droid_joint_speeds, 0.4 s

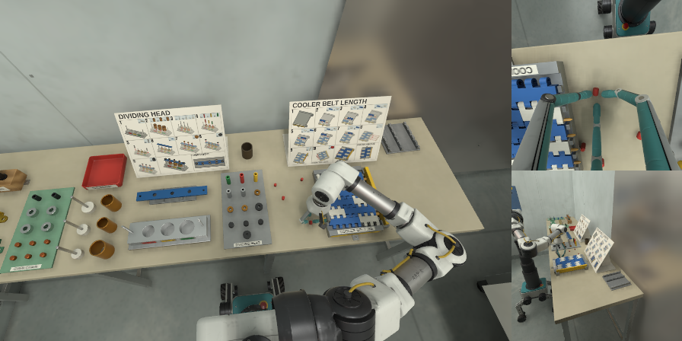R joints 43 67 -45 123 -105 99 173, 372 -267 16, 0 0 -100, 57 82 0, 22, tips 0 -18 200, 15 9 199, -15 9 199. Torso joints 369. Base. Head -6 60. Camera 66 -16 998, 49 -5 -87, -10 -99 -1

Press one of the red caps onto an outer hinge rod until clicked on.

[-0.01, 0.00, 0.00, -0.01, -0.01, -0.01, -0.01, 0.88, 0.000, 0.003, -0.001, -0.002, -0.001, 0.000, 0.000, 0.000, 0.000, 0.000, 0.000, 0.000, 0.000, 0.00, 0.00]
